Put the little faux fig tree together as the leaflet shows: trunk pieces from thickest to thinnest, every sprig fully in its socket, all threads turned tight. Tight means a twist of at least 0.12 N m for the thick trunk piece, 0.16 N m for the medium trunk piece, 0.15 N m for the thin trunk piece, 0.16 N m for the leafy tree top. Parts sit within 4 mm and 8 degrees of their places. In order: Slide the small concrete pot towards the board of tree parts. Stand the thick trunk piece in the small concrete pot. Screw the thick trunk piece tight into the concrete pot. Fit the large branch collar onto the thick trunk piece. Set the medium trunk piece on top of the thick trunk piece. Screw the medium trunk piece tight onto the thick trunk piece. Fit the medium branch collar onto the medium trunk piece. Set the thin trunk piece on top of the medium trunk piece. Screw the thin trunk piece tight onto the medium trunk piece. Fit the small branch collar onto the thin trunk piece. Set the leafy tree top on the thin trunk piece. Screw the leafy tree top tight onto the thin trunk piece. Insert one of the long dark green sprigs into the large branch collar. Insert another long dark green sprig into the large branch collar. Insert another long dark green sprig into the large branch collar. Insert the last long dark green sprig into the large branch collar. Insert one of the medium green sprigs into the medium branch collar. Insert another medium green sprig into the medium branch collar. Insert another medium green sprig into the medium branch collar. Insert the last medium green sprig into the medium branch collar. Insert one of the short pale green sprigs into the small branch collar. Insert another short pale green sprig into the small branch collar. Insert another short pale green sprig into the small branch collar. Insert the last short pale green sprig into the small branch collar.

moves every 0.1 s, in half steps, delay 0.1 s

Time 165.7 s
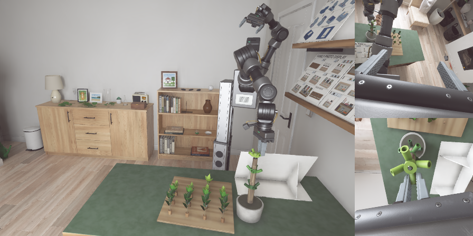C517 R607620495502600500486501599012e590506542 L619465640440559446421465550110e702465708

R501508502500500500515
R501502502
hold
hold
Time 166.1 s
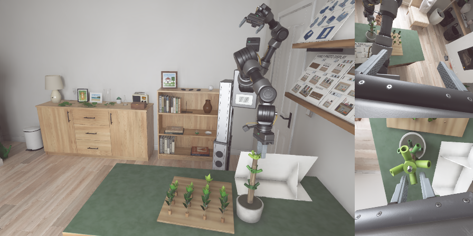C517 R607621495502600500486501599027e590507541 L619465640440559446421465550110e702465708

R500498500
R500484500
R500468500
R499452503
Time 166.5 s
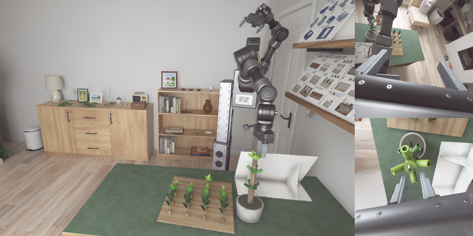C517 R607619495502600500486501599027e590507541 L619465640440559446421465550110e702465708

R493448505497496503509e509458524
R466456513487486511500e506450532
R438478523479476518500e497452537
R420514538477472524500
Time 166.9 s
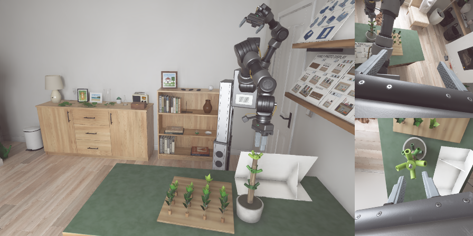C517 R602610497497600494480505598036e591499546 L619465640440559446421465550110e701465708

R418548550477470525500
R425570556481472524500
R433582561485476523500
R443586566488478519500
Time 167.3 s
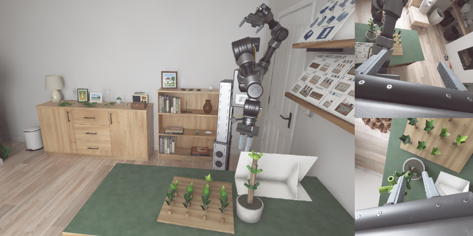C517 R586621507483596477458514590036e588497549 L619465641440559446421465550110e701465708

R451586569488480519500
R454588572490482519500
R457588574490484519500
R461590574490484519500
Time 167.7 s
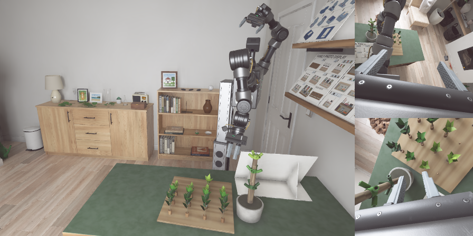C517 R576639521475591467445514582036e584509543 L619465640440559446421465550110e701465708

R466592575490484519500
R470594573490486519500
R473594572490486519500
R473594570489484521500
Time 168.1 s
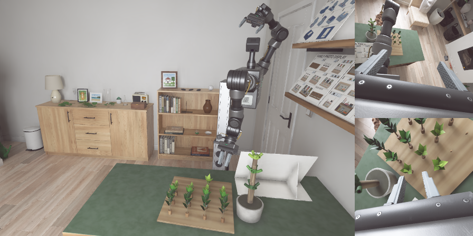C517 R569658536467585458434512575036e581534535 L619465640440559446421465550110e701465708

R473596570487484522500
R474600561485482523500
R471602549484480525500
R468598529484478525500
